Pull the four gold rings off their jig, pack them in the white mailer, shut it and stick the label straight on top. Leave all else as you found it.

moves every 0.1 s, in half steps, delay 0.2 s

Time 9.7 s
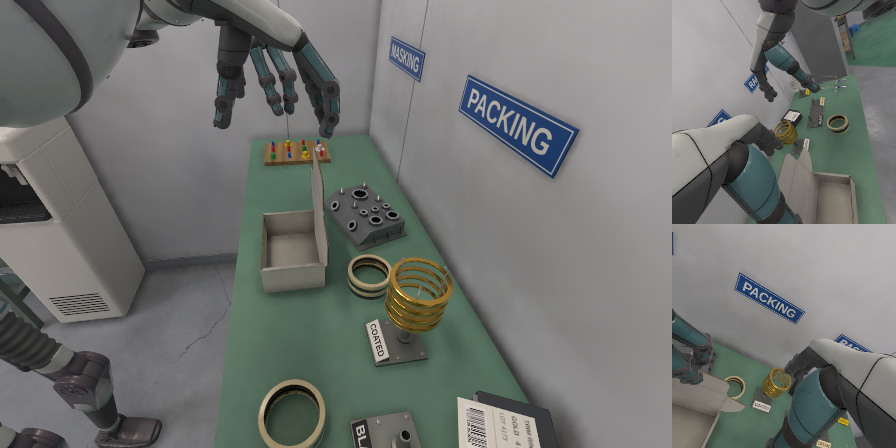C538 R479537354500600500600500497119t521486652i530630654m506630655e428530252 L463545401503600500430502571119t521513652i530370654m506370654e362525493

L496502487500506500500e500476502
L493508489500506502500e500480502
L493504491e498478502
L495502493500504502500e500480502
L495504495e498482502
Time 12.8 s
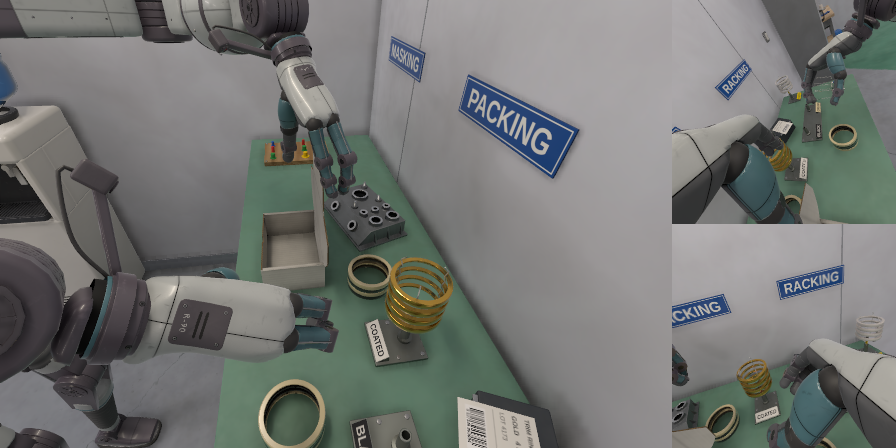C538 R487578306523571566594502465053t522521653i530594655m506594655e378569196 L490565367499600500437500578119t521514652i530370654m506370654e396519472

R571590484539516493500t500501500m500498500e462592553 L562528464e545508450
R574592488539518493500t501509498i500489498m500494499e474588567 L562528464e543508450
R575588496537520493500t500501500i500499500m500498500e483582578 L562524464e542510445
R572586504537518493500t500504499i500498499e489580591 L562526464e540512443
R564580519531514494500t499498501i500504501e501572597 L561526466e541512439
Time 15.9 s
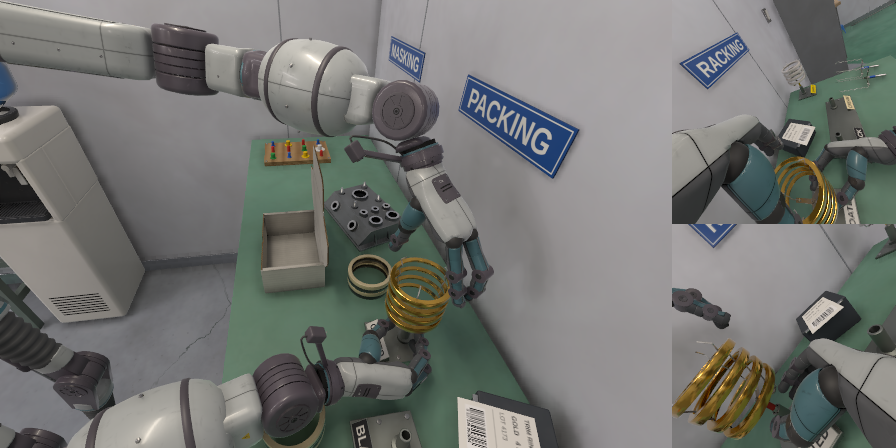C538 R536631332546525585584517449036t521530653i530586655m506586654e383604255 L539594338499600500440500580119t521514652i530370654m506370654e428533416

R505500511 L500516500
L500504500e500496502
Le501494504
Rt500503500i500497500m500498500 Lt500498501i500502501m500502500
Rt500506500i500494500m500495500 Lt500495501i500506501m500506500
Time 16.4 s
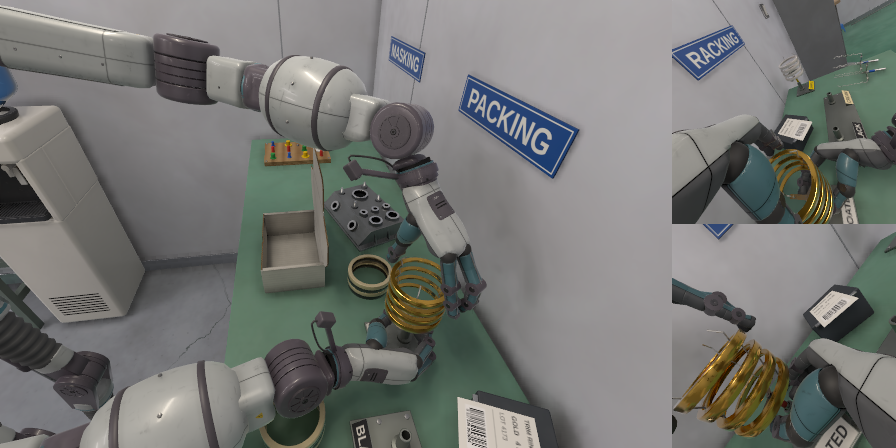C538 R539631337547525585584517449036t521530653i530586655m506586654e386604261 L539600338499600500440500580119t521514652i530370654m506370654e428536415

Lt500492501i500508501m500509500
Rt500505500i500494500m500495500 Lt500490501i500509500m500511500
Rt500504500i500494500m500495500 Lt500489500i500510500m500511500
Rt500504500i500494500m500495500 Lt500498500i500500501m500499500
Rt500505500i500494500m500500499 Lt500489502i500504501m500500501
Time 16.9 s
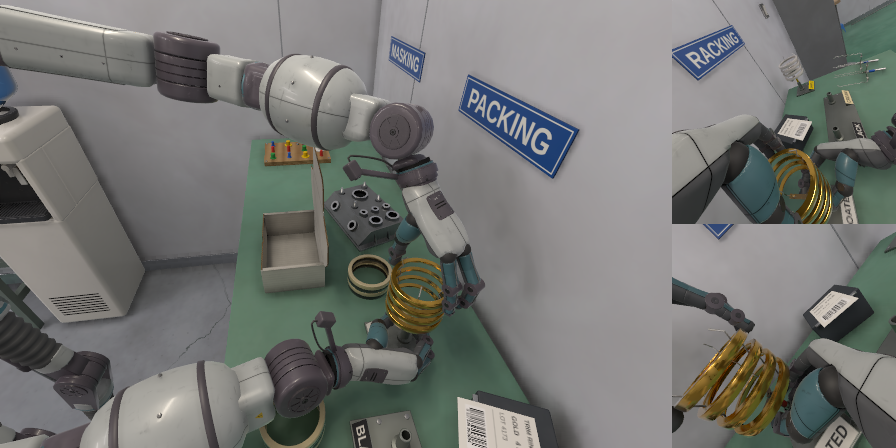C538 R539631337547525585584517449025t521536653i530580655m506581654e386604261 L539600338499600500440500580106t522505653i530379655m506379654e428536416

Rt500505500i500494500 Lt500480503i500511502m500503500
R500500502t500505500i500494500m500501500 Lt500476502i500516502m500508500
Rt500505500i500494500 Lt501478502
Rt500505500i500499499 Lt501477501i499517502m500509500
Rt500505500
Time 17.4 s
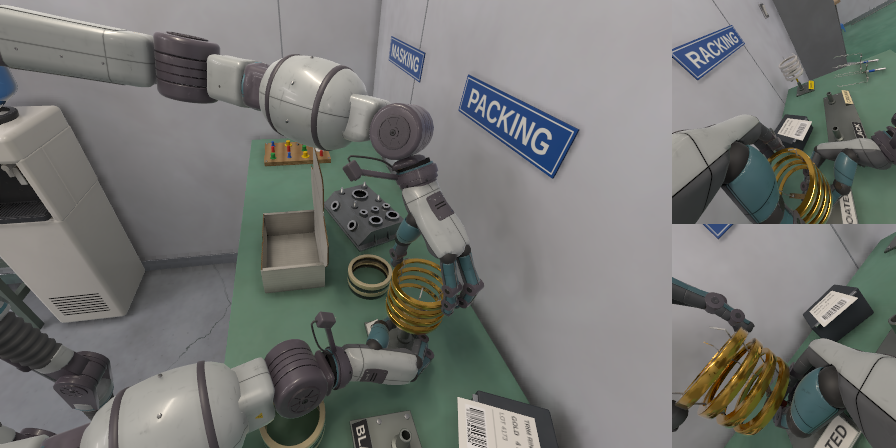C538 R539631337547525585584517449013t522542653i530571655m506581654e386604261 L539600338499600500440500580101t521501654i530380655m506381655e428536416

Rt500506498i500493498m500497499 Lm500508500
Rt501513495i499486496m500494498
Rt502521491i499481493m500491496
Ri499482493
Rt503521492
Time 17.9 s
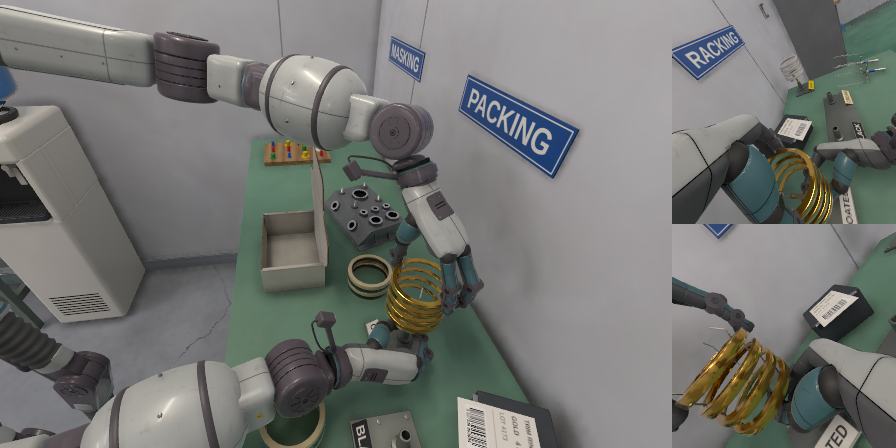C538 R539631337547525585584517449008t521546653i530569655m506580655e386604261 L539600338499600500440500580100t521501654i530380655m505381655e428536416

hold
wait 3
L500496500
L498494502
hold
hold
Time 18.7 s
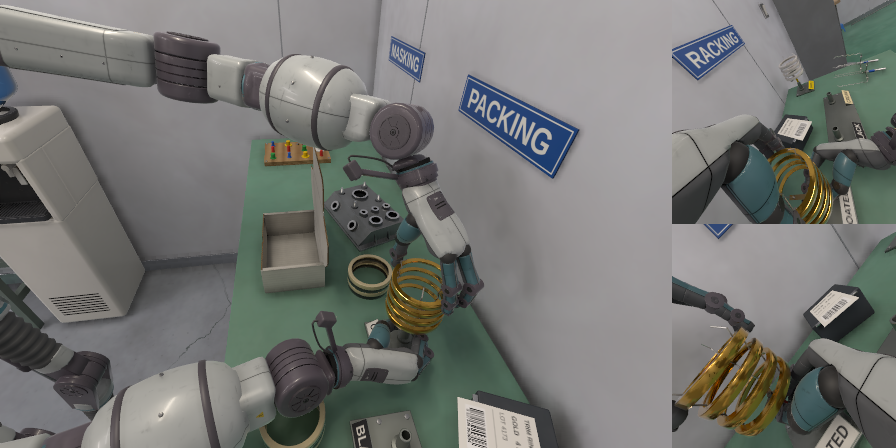C538 R539631337547525585584517449006t521547653i529568655m506579654e386604261 L539600338499600500440500580100t521501654i530380655m505381655e428536416

hold
L500474498
L500450498
L500436500
L490448503
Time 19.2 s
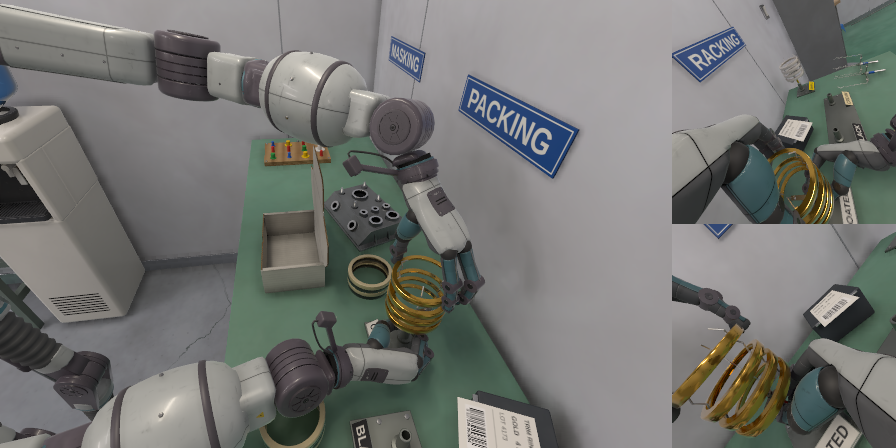C538 R539631337547525585584517449006t521547653i529568655m506578654e386604261 L539596338500600500440500580100t521501654i530380655m505381655e428535416

L464462511500504500500e487480549
L434476523500508500500e473488581
L414490534498508500500e460498595
L404496537498510502500e454504597
L402498537500510502500e451504592
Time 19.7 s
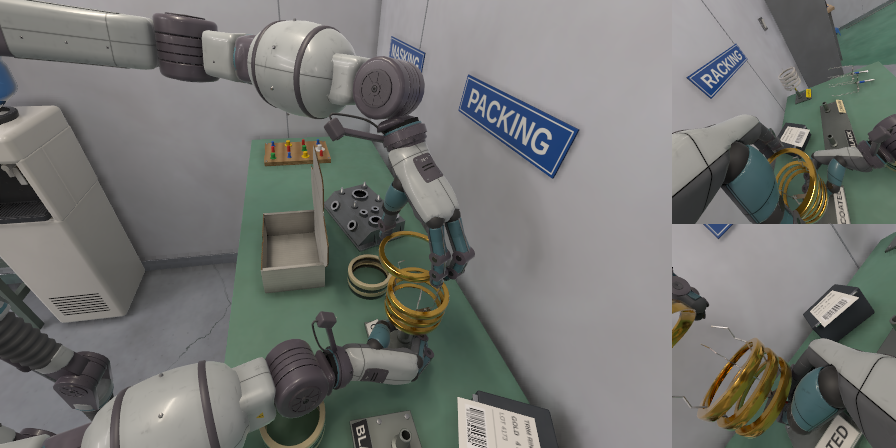C538 R539631337547525585584517449006t521547653i529567655m506578654e386604261 L529586341500600500443500582100t521501654i530380655m505381655e425529427

R498500500502500500500 L400506535500510502500e450506586
L401506533e446502581
L400506535e445500577
L402510537e443502573
L404516537e442502569
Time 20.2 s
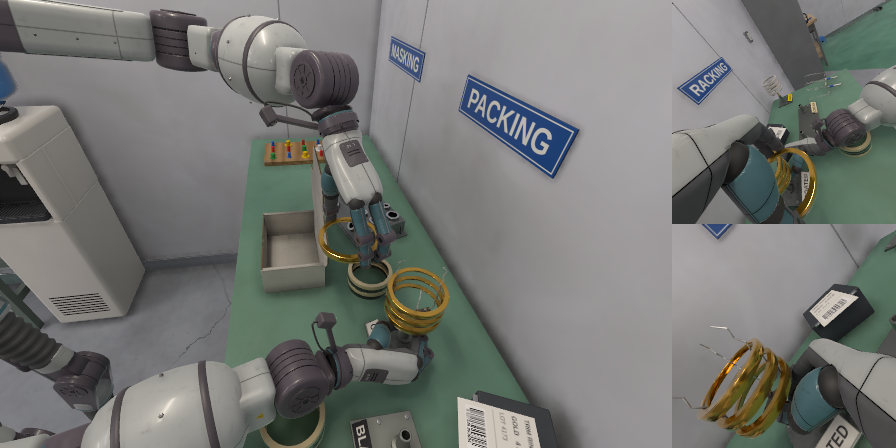C538 R539631337547524585584517449006t521547653i529567655m506578654e386603261 L504586351501600500448501585100t521501654i530380655m505381655e412530451

L413522542e441504564
L425526548e441504558
L437536558
Rt505521492i500483493m500493498 L451542564
L466550572
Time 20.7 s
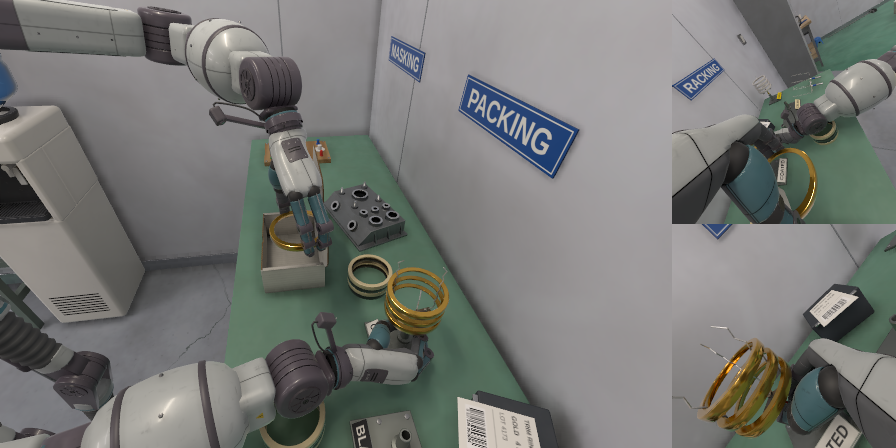C538 R539631337547524585584517449006t521547653i529568655m506579654e386604261 L481591362501600500448501586100t521501654i530380655m505381655e396530469

L475554577
L481558580
L484560583500500502500e453504530
L484560585e456502528
L485554579e458504524
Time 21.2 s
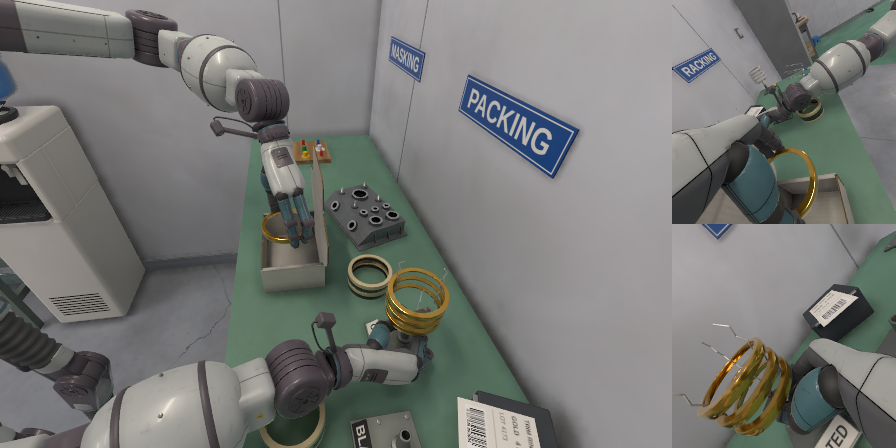C538 R539631337547524585584517449005t522547653i531567655m505579654e386604261 L473605382500600499448501586100t521501654i530380655m505381655e381533481

L489538547
L498512518
hold
L500498498502500500500
hold
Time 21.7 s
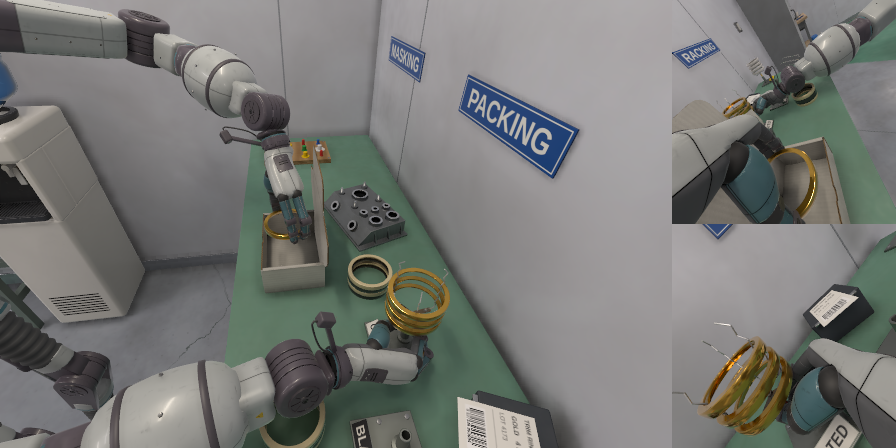C538 R539631337547524585584517449005t522547653i531567655m505579654e386604261 L471614395500600499448501586100t521501654i530380655m505381655e373534486

hold
L504528503
L505556505
L507570507
L507566507
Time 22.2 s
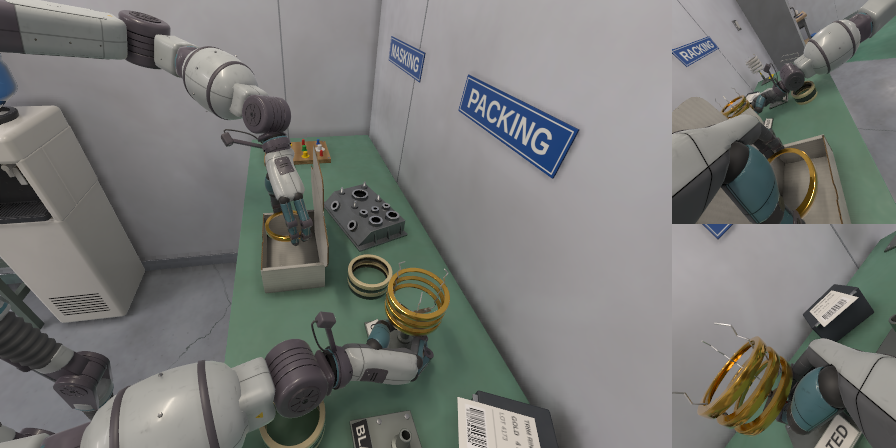C538 R539631337547524585584517449005t522547653i531567655m505579654e386604261 L472618395499600500448500586100t521501654i530380655m505381655e373535485

L507564507
L505562507e510520487
L503554505
L504544503
L500538502
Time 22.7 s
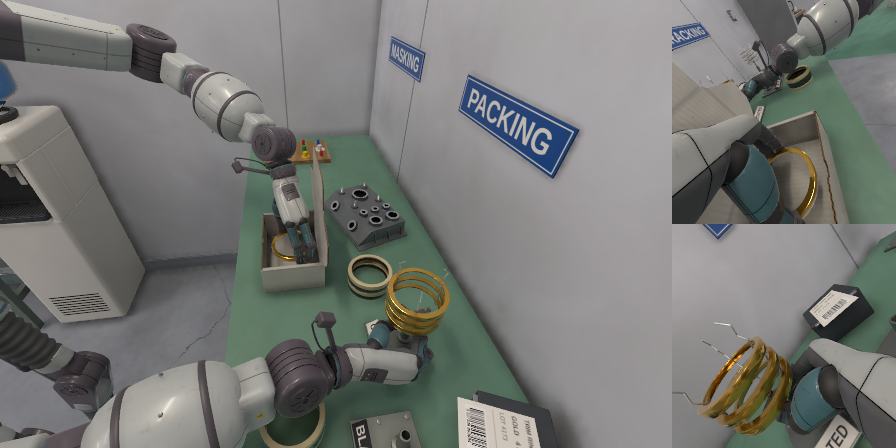C538 R539631337547525585584517449005t522547653i531567655m505579654e386604261 L474635397499600500448500586100t521501654i530380655m505381655e376542482

L500532502t501483501i499513501m501506500
L500518500t500494501i500504501m500502500
L500506500t500500501i500499500m500499500
Lt500500501
Lt501500500i500499500m500499500
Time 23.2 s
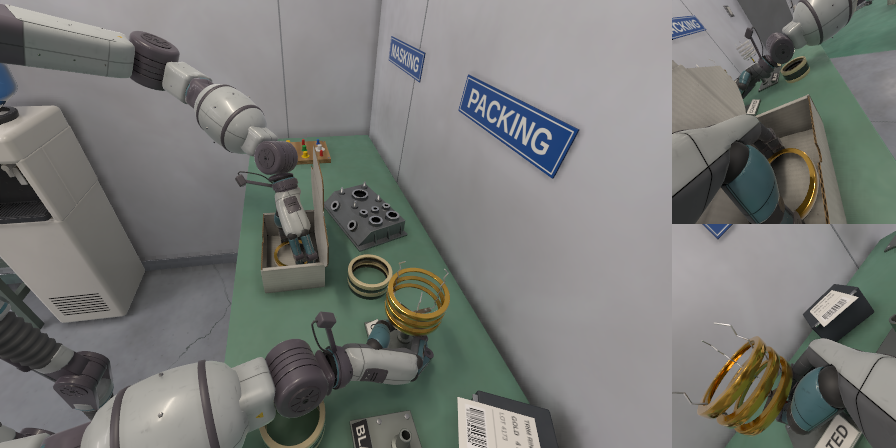C538 R539631337547524585584517449005t522547653i531567655m505579654e386604261 L474643397499600500448500586102t521503654i530380655m506381655e377546480

Lt500499500i500499500m500499500
Lt500502500i500497500m500497500
Lt500507499i500497500m500491500
Lt500508498i500494499
Ri498482492m501492497
Li500498499
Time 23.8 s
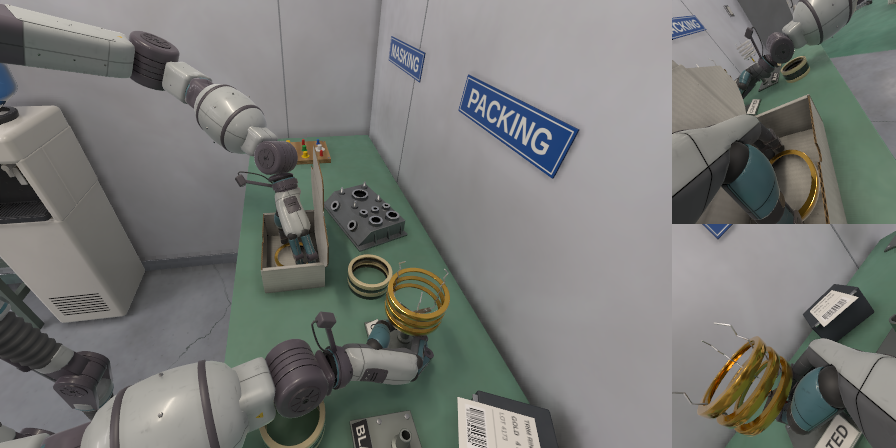C538 R539631337547524585584517449005t522547653i531567655m505579654e386604261 L474643397499600500448500586111t521507654i530375655m505376655e377546480

hold
hold
hold
hold
hold
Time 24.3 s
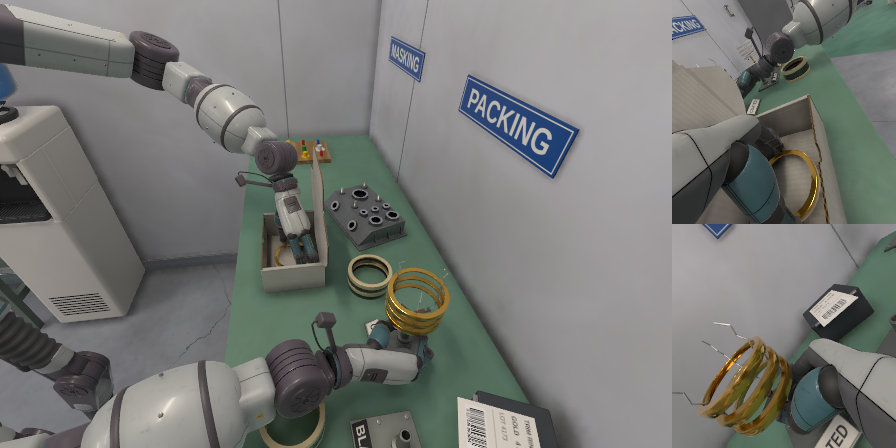C538 R539631337547524585584517449005t522547653i532567655m506578654e386604261 L474643397499600500448500586119t521513652i530372654m505370655e377546480

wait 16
L498462500
L496426499
L496406499e489456521
L493412495t500499501i500501501m500502500e492458517
L495414489t500501500i500499500m500499500e496464514
L499418478
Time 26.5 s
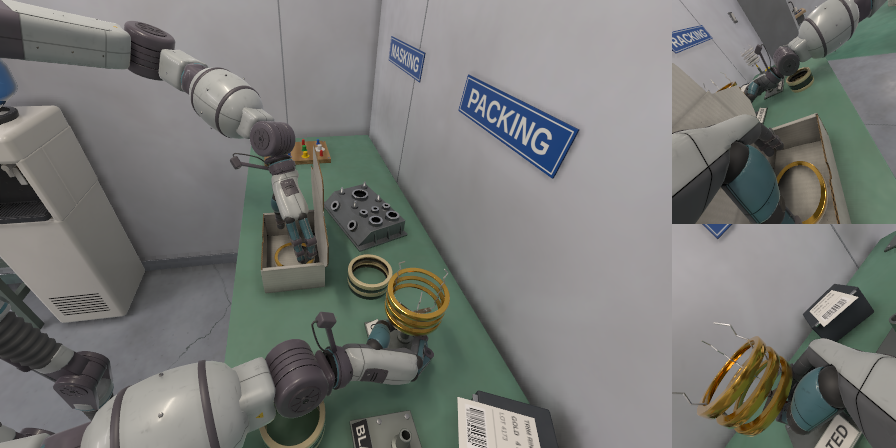C538 R539631337547524585584517449005t522547653i532567655m506578654e386603261 L473629397500600500448500585119t521513652i530372654m505370655e375541483

L502424456
L507424434
L507430420
L509432419e544484474
Rt504521492i497481492m501493498 L513434419e549482470
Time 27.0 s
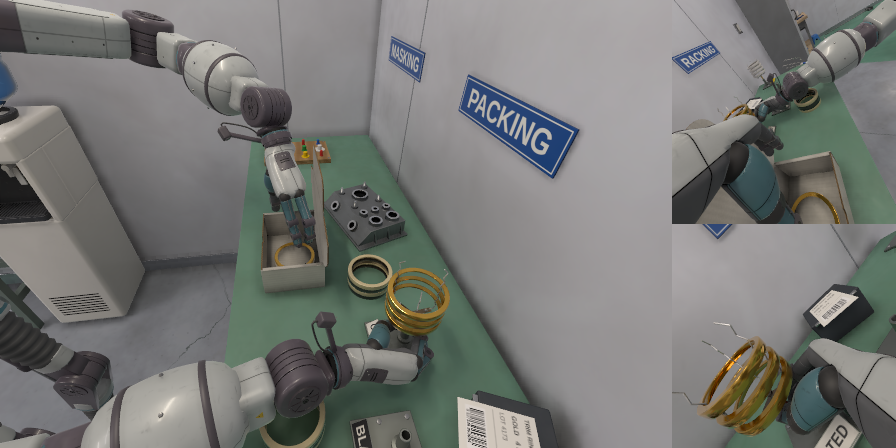C538 R539631337547524585584517449005t522547653i532567655m506578654e386604261 L474608387500600500448500586119t521513652i530371654m505370655e377534483

L521436422e551484465
L530448428e556490459
L544454433e559492454
L559464442e562496448
L574468448e563494440
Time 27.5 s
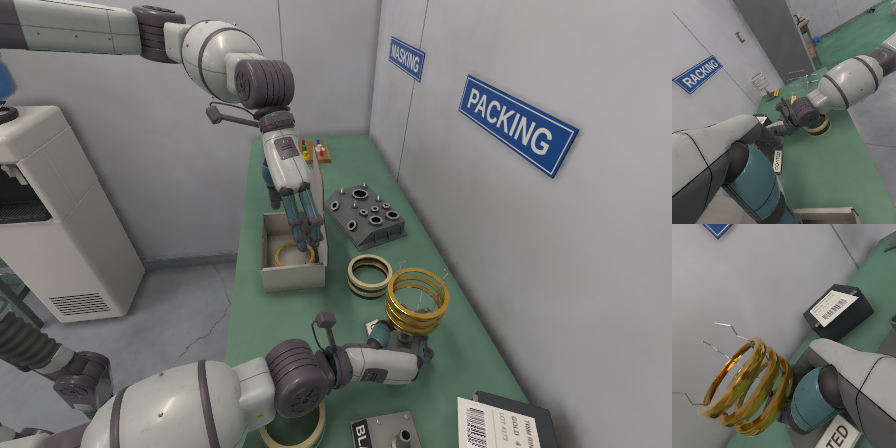C538 R539631337547524585584517449005t522547653i530567655m507579654e386604261 L479592366499600500448500586119t521513652i530371654m505370655e390530475

L585476453e562496434
L593480456e563498428
L595488457e561500424
L595492457e558500419
L595494457500496498500e554498417
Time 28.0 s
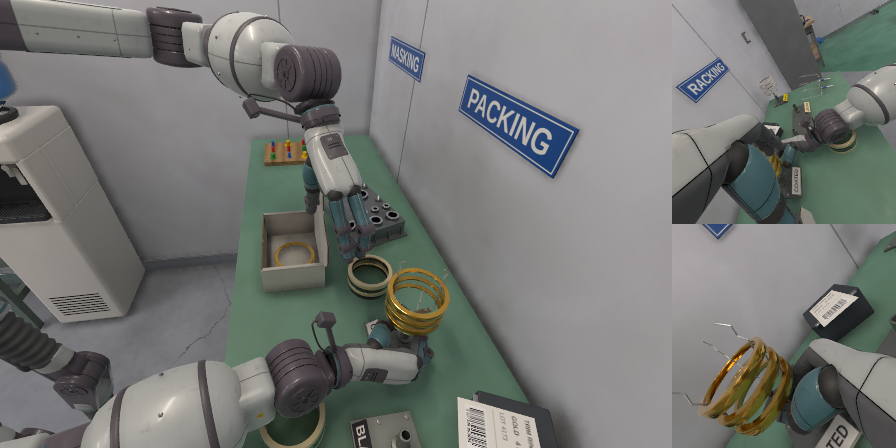C538 R539631337547524585584517449005t522547653i530567655m507579654e386604261 L501585353499600500448500586119t521513652i530371654m505370655e407529458

L597496457500492498500e553496412
L597502455500488498500e550498406
L595504455501488496500e544498403
L582512461501490496500e537502408
L567526471501492496500e527508421
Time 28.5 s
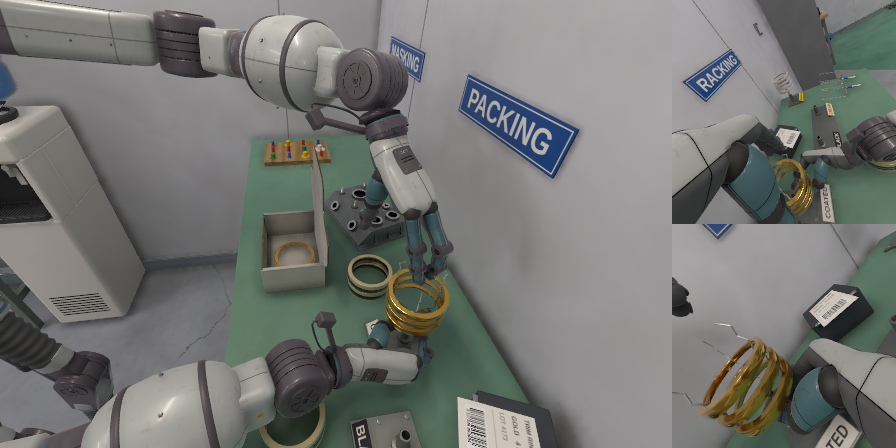C538 R539631337547524585584517449005t522547653i530567655m507578654e386604261 L526584340498600499443499582119t521513652i530371654m505370655e422529433

L540548487
L516564500
L501572506
L499562506
L499550504
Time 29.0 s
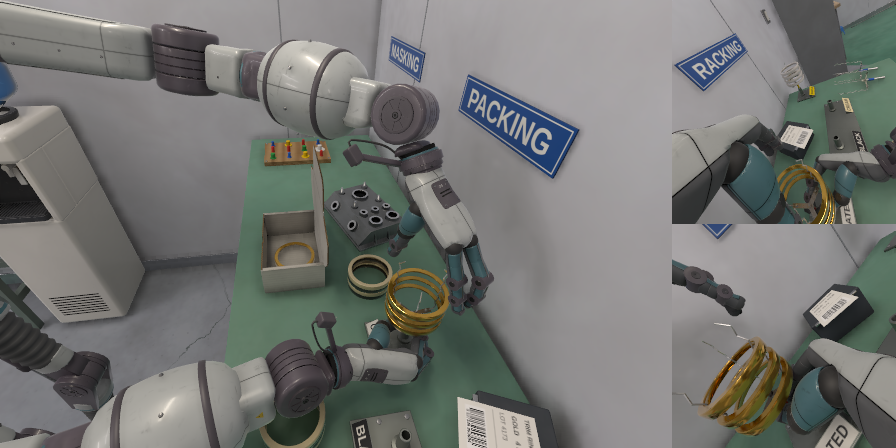C538 R539631337547524585584517449005t522547653i530567655m507578654e386604261 L538595335499600499440500580119t521513652i530371654m505370655e428532415

L500540502
L500524502
hold
hold
Lt500499501i500505501m500502500
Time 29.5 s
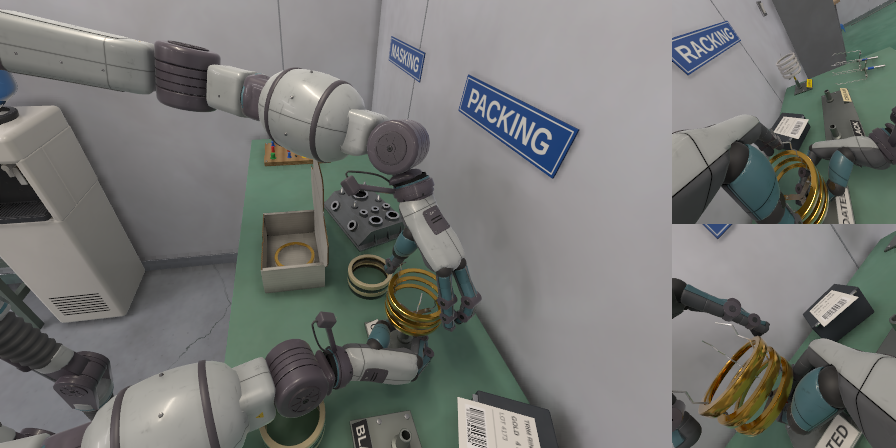C538 R539631337547524585584517449005t522547653i530567655m507578654e386604261 L538606336500600499440500580119t521513652i530371654m505370655e427539414

Rt506521492i499482492 Lt500495501i500508501m500505500
Lt500492501i500510501m500509500
Lt500490501i500510500m500510500
Lt500490500i500504500m500511500
Lt500499500i500499500m500499500
Lt500491502i499506501m500499500
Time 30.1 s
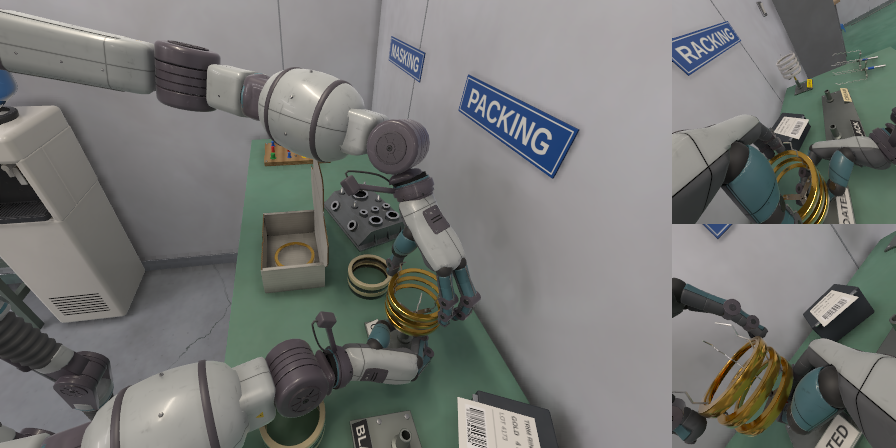C538 R539631337547525585584517449005t522547653i530567655m507578654e386604261 L538605336500600499440500580106t522506653i530381655m505378655e427539414

Lt500482503i499513502m500502500
Lt501475503i499517502m500507500
hold
Lt501476501i500519501m501507500
hold
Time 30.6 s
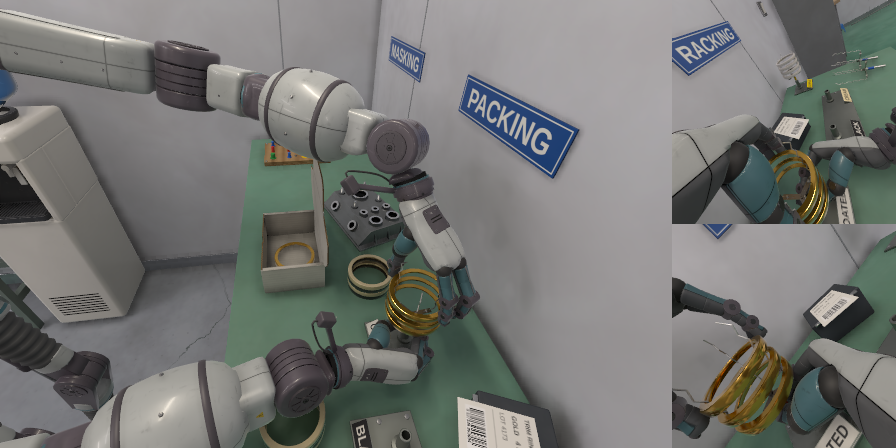C538 R539631337547525585584517449005t522547653i530567655m507578654e386604261 L538605336500600499440500580101t521502654i530381655m505381655e427539414

hold
Lm500506500
L498494498
L498472498e503478505
L498446498e505466509
L501430496e505462509
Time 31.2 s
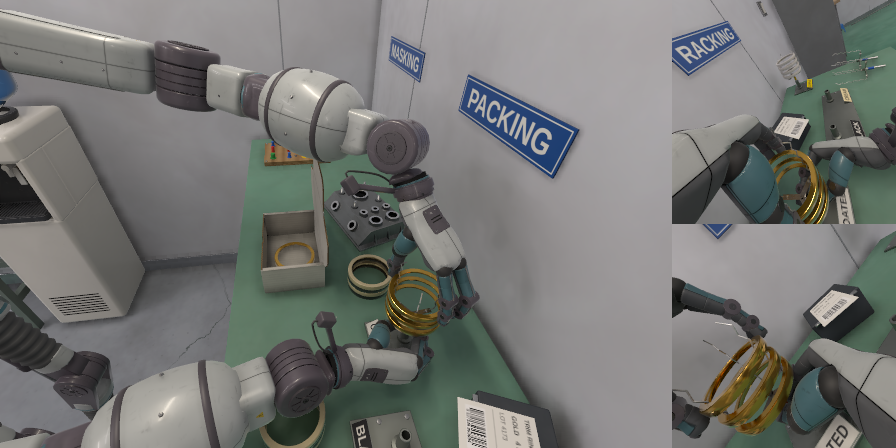C538 R539631337547525585584517449005t522547653i530567655m507578654e386604261 L538605336500600499440500580101t521503654i531382655m506382655e427539414

L496438497e505470509
L490440501e501472518
L479446507500502502500t503476501e495476534
L446466523500506502500e481488566
L416488541500510500500e462500600
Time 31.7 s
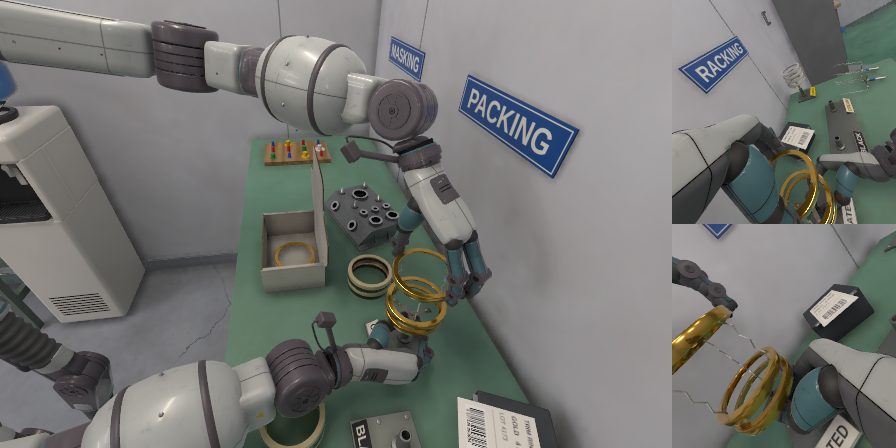C538 R539631337547524585584517449005t522547653i530567655m507578654e386603261 L537590335500600500440500580101t521503654i531382655m506382655e428531418

L400494549500510500500e450502610
L396498548500510502500e447504604
L395504544500510502500e444504595
L395504542e441502591
L395506542500504502500e440500584
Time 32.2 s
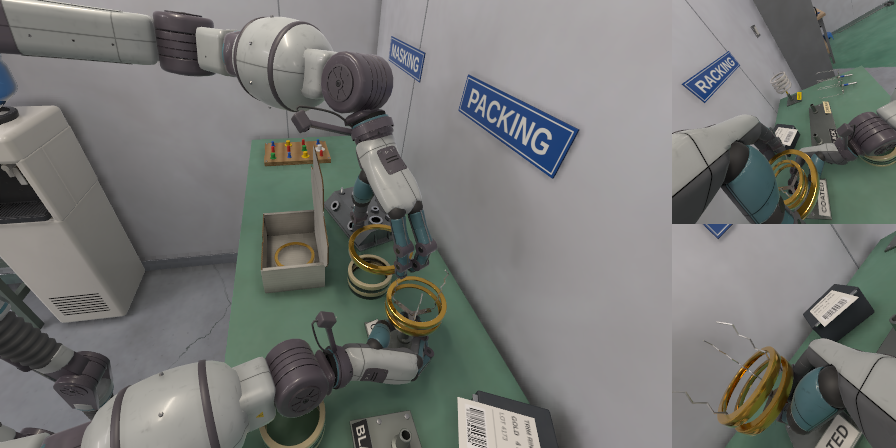C538 R539631337547525585584517449005t522547653i530567655m507578654e386604261 L517585345501600500446500584101t522503653i531382655m506382655e418529441

L395514542499502504500e439502578
L401520543e437504574
L411522546e436504568
L424532554e435506562
L439538564e436506556
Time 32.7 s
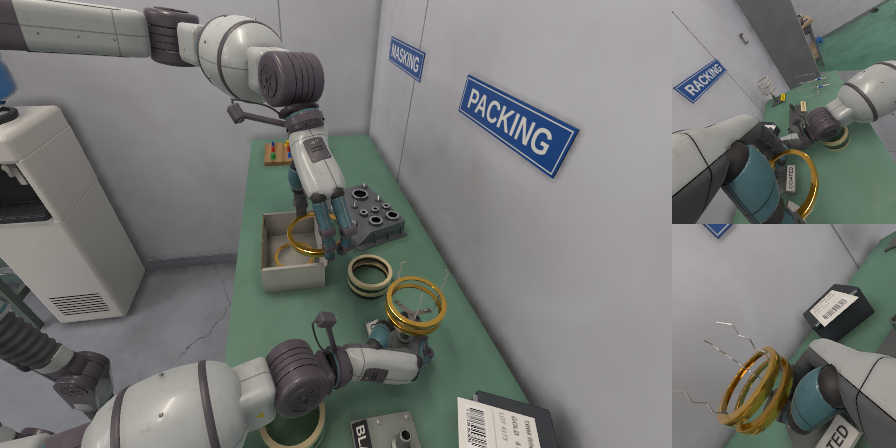C538 R539631337547525585584517449005t522547653i530567655m507578654e386604261 L490588356500600500448500586101t522503653i531382655m506382655e402529464

L455552575e438510550
L469558580e441512544
L478562586e444512539
L482562588e445510535
L483564591e447510531
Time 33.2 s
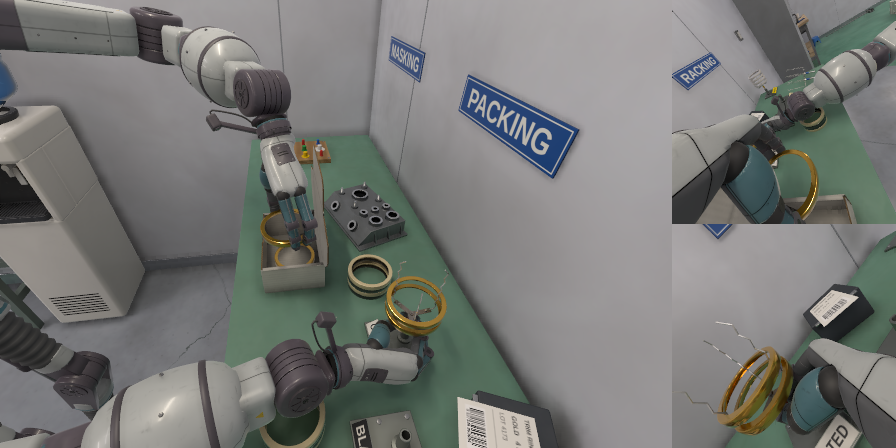C538 R539631337547525585584517449005t522547653i530567655m507578654e386604261 L475599374500600500448500586101t522503653i531382655m506382655e386532478

L484560585e454508526
L489540553
hold
hold
hold
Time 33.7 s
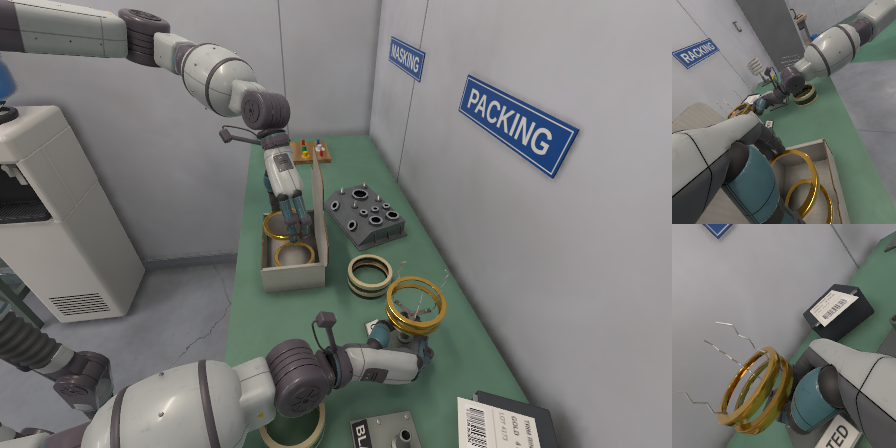C538 R539631337547525585584517449005t522547653i530567655m507578654e386603261 L471614395499600499448500586101t522503653i531382655m506382655e373534486

hold
Rt507521492i499481492m499494498
L502518502
L505548505
L507572509
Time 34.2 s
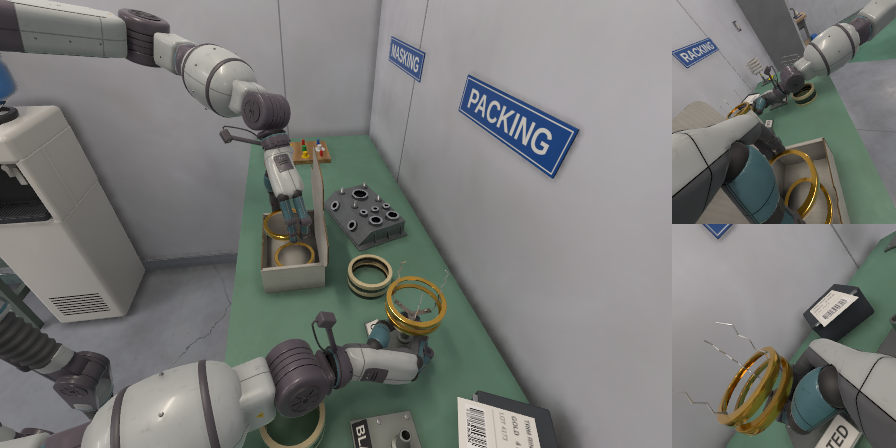C538 R539631337547525585584517449005t522547653i530567655m507578654e386603261 L471614395499600500448500586100t522503653i531382655m506382655e373534486

L511578510
L509572509e510526487
L505564507e510522489
L503552505500500498500e505520491
L502544502e503518490
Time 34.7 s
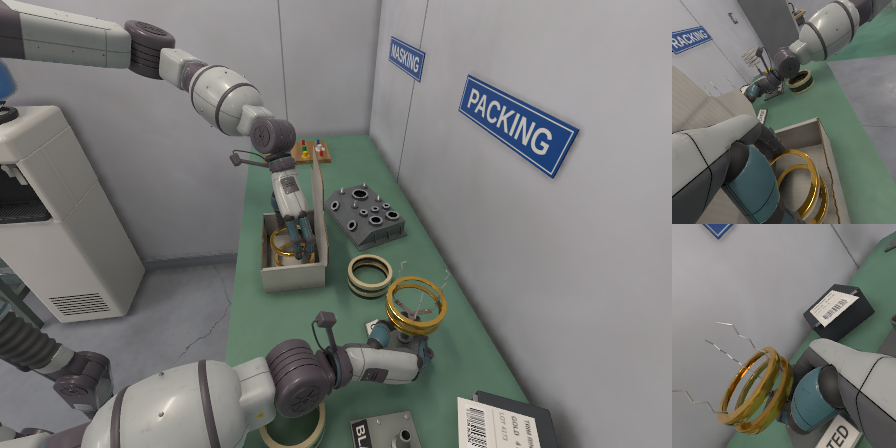C538 R539631337547524585584517449005t522547653i529568655m506578654e386604261 L473631397499600500449500586100t522503653i531382655m506382655e376541483

L500530500t500488501i499509501m500503500
Lt500499500i500501500m500501500
L498504500t500501500i500499500m500499500
hold
Lt500500501i500499500m500498500
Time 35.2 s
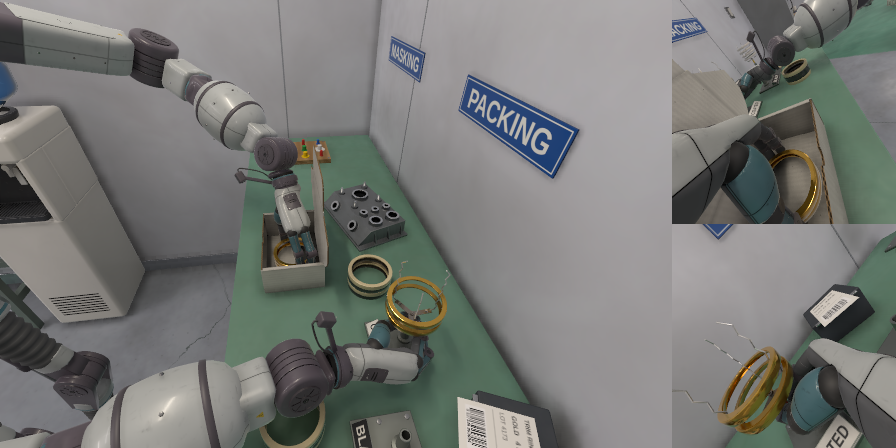C538 R539631337547524585584517449005t522547653i529568655m506578654e386603261 L474641397499600499448500586102t522504653i530381654m506382655e377545480

Li500499500
Lt500503500i500495500m500495500
Lt500508498i500495500m500492500
Lm500492500
Lt500504499i499497500
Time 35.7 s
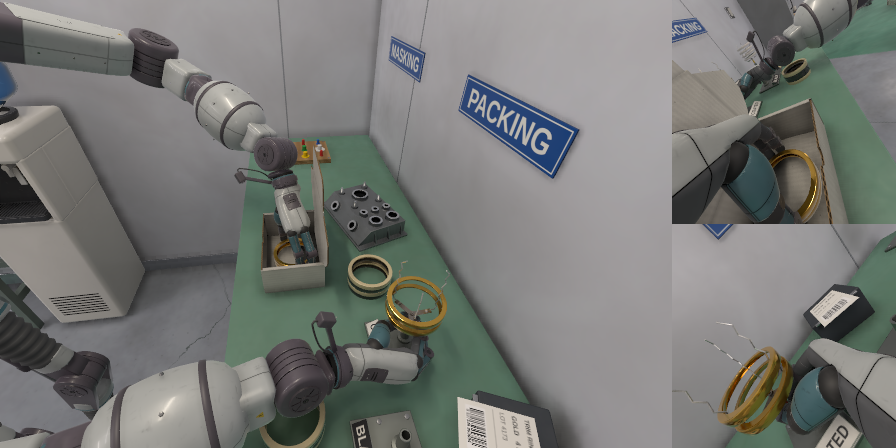C538 R539631337547524585584517449005t522547653i529568655m506578654e386603261 L474641397500600500448500586108t522506654i531378654m506379655e377545480

Li499497500
hold
Li500499500
hold
hold
hold
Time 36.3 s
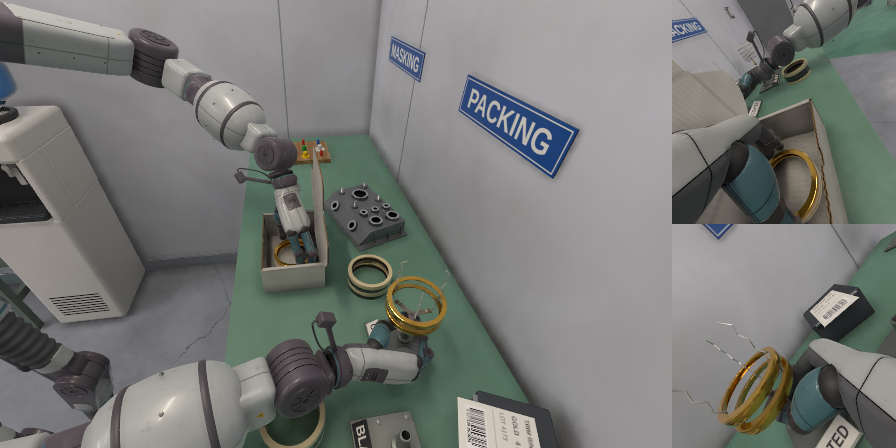C538 R539631337547524585584517449005t522547653i529568655m506578654e386603261 L474641397500600500448500586119t522513652i530371654m506371655e377545480

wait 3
Rt506520492
hold
hold
L498462500
L494424499
L494404497
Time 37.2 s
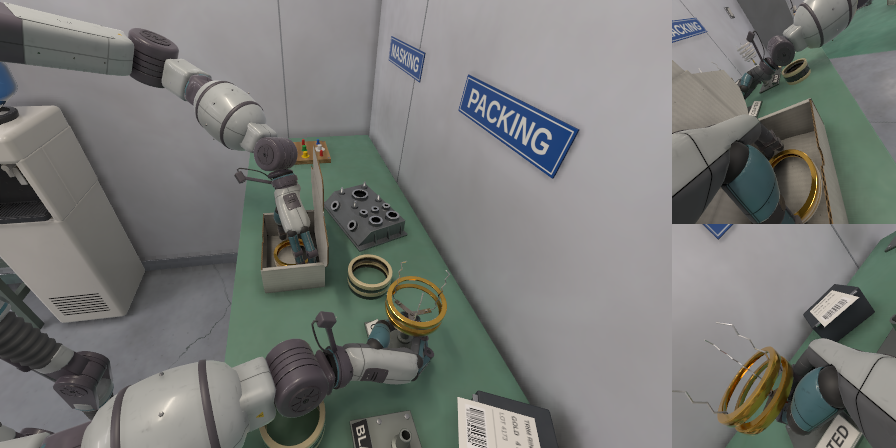C538 R539631337547524585584517449005t522547652i529568655m506578654e386603261 L474641397500600500448500586119t522513652i530373654m506371655e377545480

L493408493i500499500m500501500e492460517
L499412480t500501500i500498499m500499500e503464508
L503418462e512472500
L505424438e526482489
L507426422i500499500e539484481
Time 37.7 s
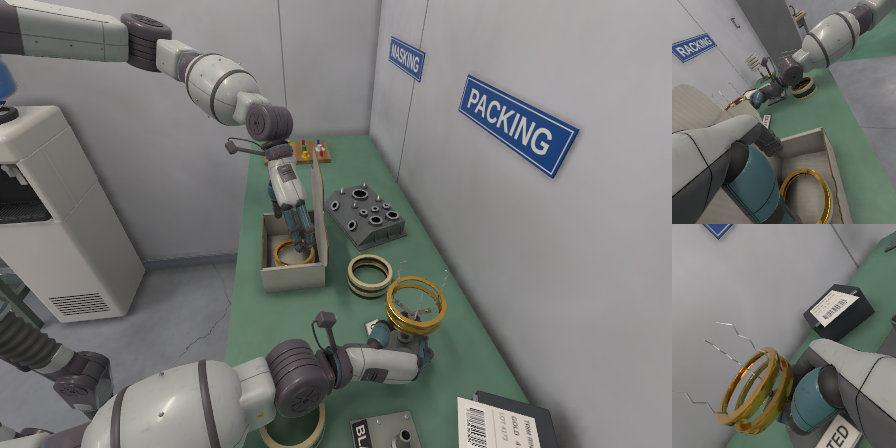C538 R539631337547524585584517449005t522547652i529567655m506578654e386603261 L473619396500600500448500586119t522513652i530372654m506371655e374536485

L508430414e546486474
L512430415e549486468
L521434420e554488463
L531442426e556490457
L546454432e561492452
